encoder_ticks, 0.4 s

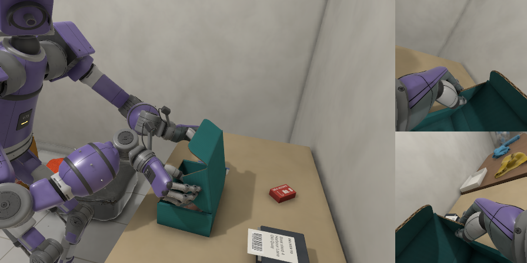R joints 69 25 -52 106 -20 -86 149, 647 -117 153, 87 31 -38, 30 -95 -8, 0, tips 16 38 124, 22 51 125, 5 51 125, -13 50 121. L joints 71 25 -55 105 -19 -87 151, 648 107 151, 87 -31 -38, -30 -95 8, 0, tips 15 -41 124, 21 -53 125, 5 -54 124, -12 -53 121. Torso joints 368. Base. Camera 742 -653 591, -17 88 -45, 97 22 8
2837,2333,1451,3252,1819,1073,3744,0,16,38,124,22,51,125,5,51,125,-13,50,121,2856,2329,1424,3243,1827,1063,3761,0,15,-41,124,21,-53,125,5,-54,124,-12,-53,121,368,0,0,2048

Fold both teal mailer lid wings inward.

2699,2307,1452,3219,1538,1181,3910,0,18,66,111,19,37,119,4,44,121,-12,46,119,2723,2338,1414,3228,1561,1204,3912,0,21,-69,111,20,-38,118,5,-47,121,-11,-51,119,368,0,0,2048
